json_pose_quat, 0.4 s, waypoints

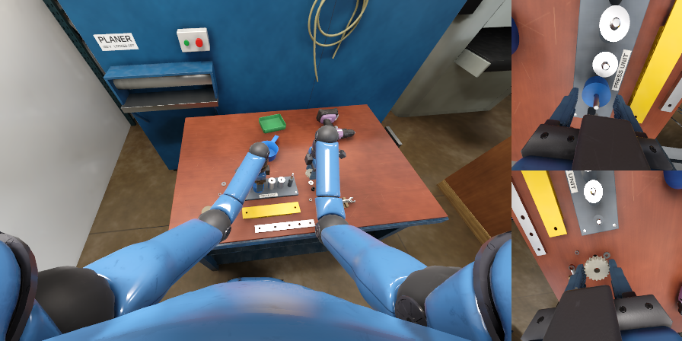R 580 -251 147, 0 0 -100, 99 11 0, 44. L 572 -16 73, 0 0 -100, -99 -11 0, 66. Base. Head 0 55. Camera 103 -1 845, 57 0 -82, 0 -100 0
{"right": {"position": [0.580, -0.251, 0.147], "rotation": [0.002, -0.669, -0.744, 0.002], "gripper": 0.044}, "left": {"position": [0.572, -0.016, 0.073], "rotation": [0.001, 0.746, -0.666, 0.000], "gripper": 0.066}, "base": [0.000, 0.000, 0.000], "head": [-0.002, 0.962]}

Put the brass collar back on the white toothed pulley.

{"right": {"position": [0.577, -0.155, 0.148], "rotation": [0.002, -0.668, -0.744, 0.002], "gripper": 0.034}, "left": {"position": [0.548, 0.013, 0.143], "rotation": [0.000, 0.746, -0.666, 0.002], "gripper": 0.054}}
